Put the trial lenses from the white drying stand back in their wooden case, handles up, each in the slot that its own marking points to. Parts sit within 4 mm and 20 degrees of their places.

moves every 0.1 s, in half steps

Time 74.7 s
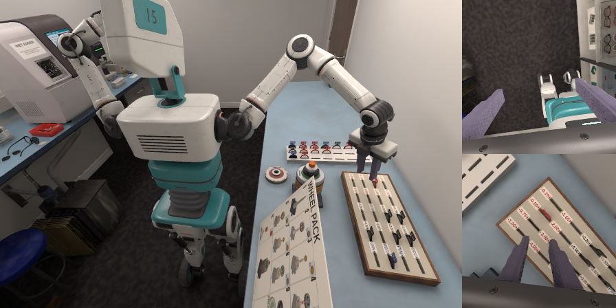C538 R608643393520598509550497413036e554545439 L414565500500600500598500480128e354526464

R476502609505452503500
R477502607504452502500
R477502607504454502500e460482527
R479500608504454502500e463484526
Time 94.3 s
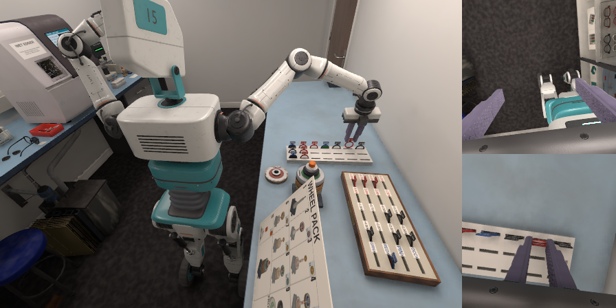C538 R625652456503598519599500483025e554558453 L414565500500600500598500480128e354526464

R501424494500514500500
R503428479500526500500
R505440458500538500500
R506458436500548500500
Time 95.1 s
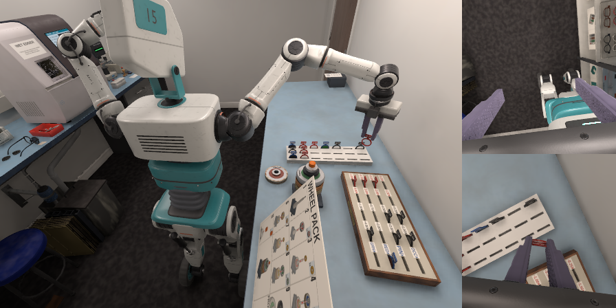C538 R628633430514598513565500424025e551549449 L414565500500600500598500480128e354526465

R511496410500558500500
R510502411500558500500
R510506411498560499500
R511508412498558499500
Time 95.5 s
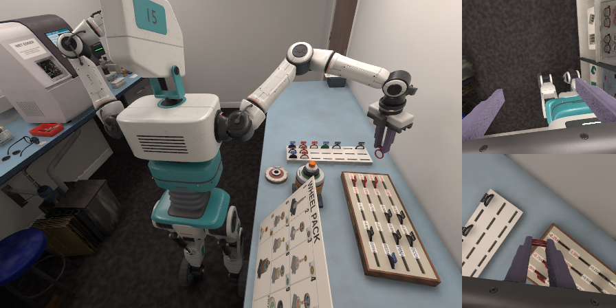C538 R631633410519598505525500403025e555552446 L414565500500600500598500480128e354526465

R510512416500552500500e527518476
R507524426500548500500e526518475
R508536437500544500500
R505548458498536499500
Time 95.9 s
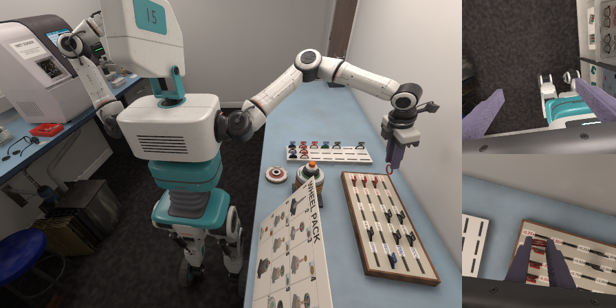C538 R633640394519598498489500401025e561557441 L414565500500600500598500480128e354526464

R503556479498528499500
R502552492498516499500
R499542497500506500500
R498524499
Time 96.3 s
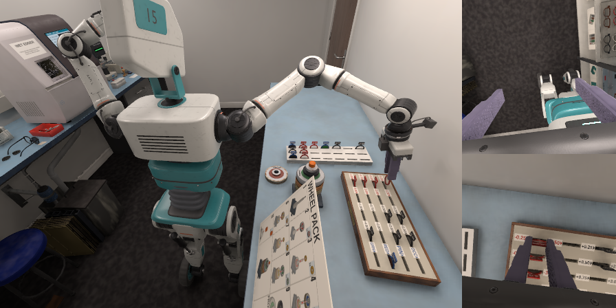C538 R633650392519598496478500402025e564563441 L414565500500600500598500480128e354526464

hold
hold
hold
R499502502
R499506502
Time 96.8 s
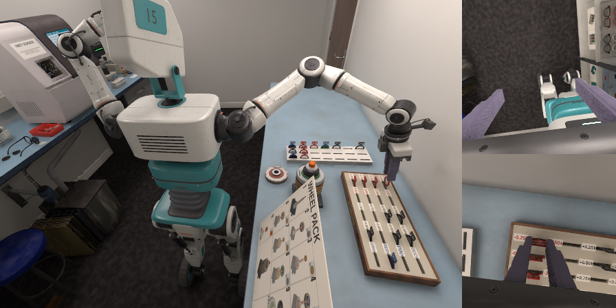C538 R633651392519598496479500402025e564563441 L414565500500600500598500480128e354526464

R500508500
R500510500
R500510500
R500510500
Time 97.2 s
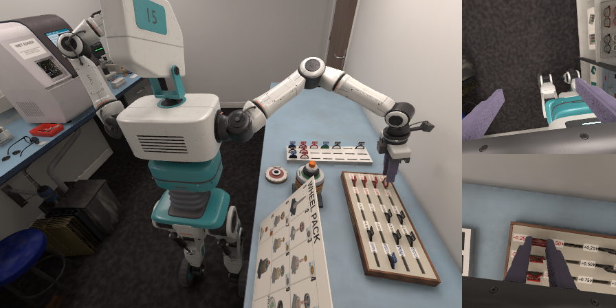C538 R633653393519598496479500402025e564564441 L414565500500600500598500480128e354526465

R500512500
R500512500
R500510500
R500510500
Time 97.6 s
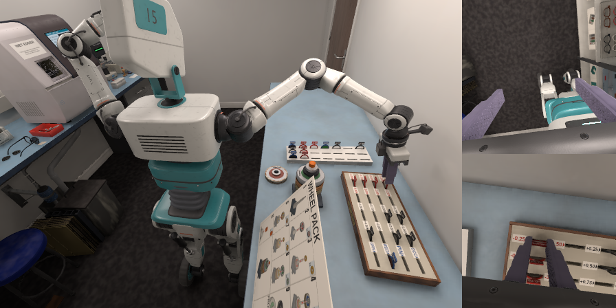C538 R633655393519598496479500402025e565565441 L414565500500600500598500480128e354526465

R500510500
R500510500
R500508500
hold
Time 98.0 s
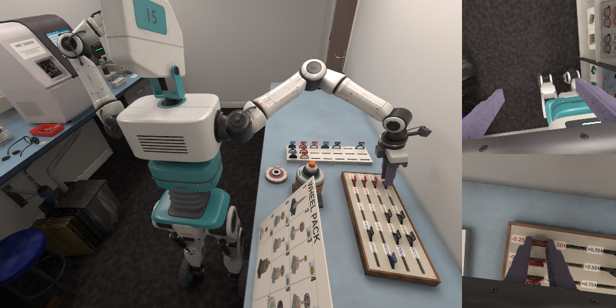C538 R633657393519598496479500402025e565566441 L414565500500600500598500480128e354526465

hold
R500500500500500500511
hold
hold
hold
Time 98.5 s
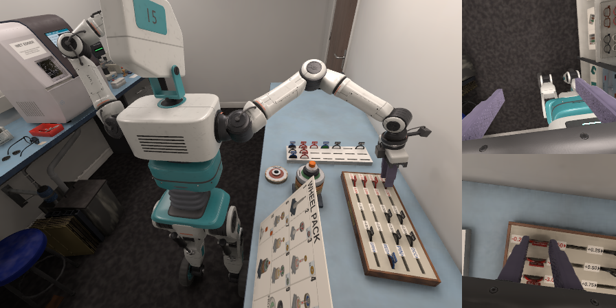C538 R633657393519598496479500402036e565566441 L414565500500600500598500480128e354526465

hold
R500482500
R500456500500498500500
R501440512502486501500
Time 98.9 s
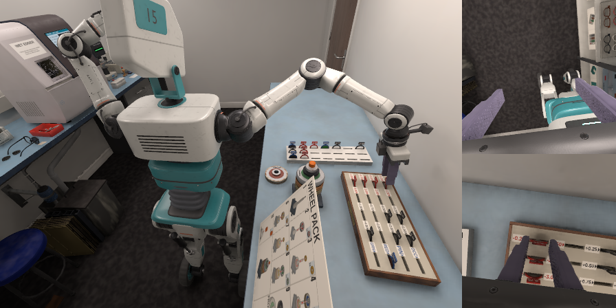C538 R633653392519598496479500402036e564564441 L414565500500600500598500480128e354526465

R501434525504472502500
R502444546504464502500
R505458567505458504500
R510472580505452504500e486478502
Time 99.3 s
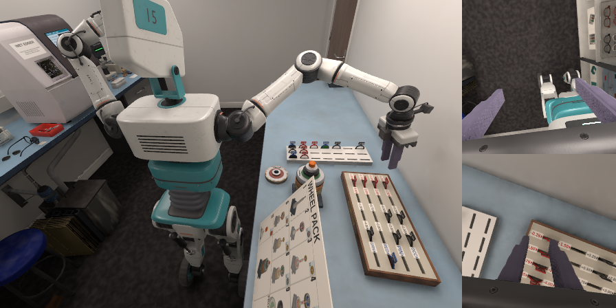C538 R633640402517598504506503400036e561558442 L414565500500600500598500480128e354526464

R511482588504446502500
R511488588504444500500
R512494586505444498500
R514500582504444497500
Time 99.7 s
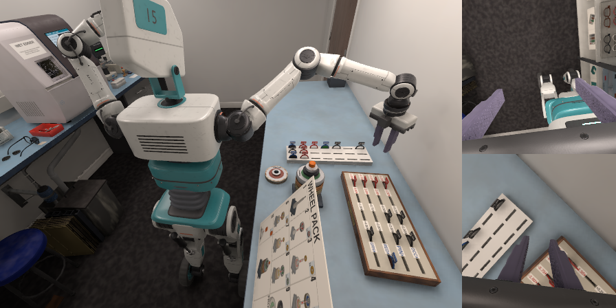C538 R636637422513598513546506412036e559556442 L414565500500600500598500480128e354526465

R517504579501444498500
R515508579501444498500
R510512576502444496500
R504516573500448496500
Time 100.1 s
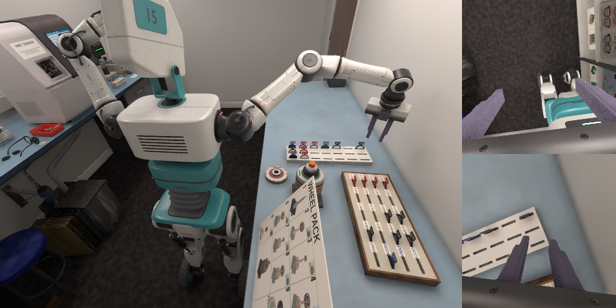C538 R639639439508598518580505440036e561559443 L414565500500600500598500480128e354526464

R501520567500452496500
R497530556499456497500
R497540543497462496500
R498544528498468495500e506516505
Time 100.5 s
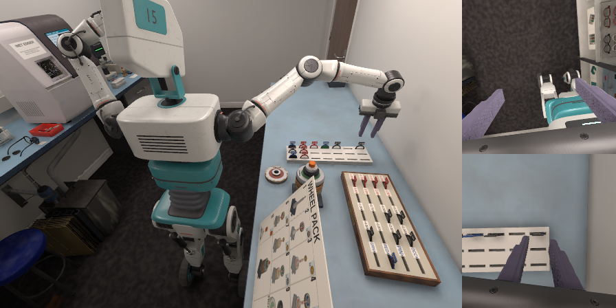C538 R638646452504598518595502470036e562564446 L414565500500600500598500480128e354526464

R499542515500474496500
R500528504501484498500
hold
hold
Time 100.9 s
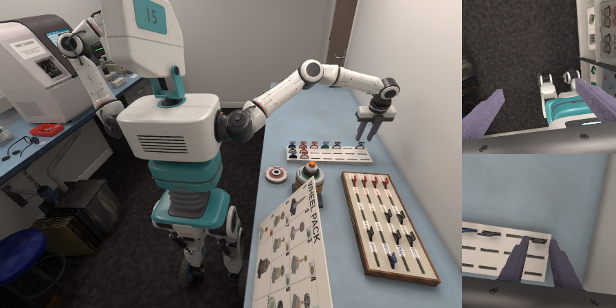C538 R638652454503598519599500483036e563566445 L414565500500600500598500480128e354526464

R500498500500500500500
R500500500
hold
hold
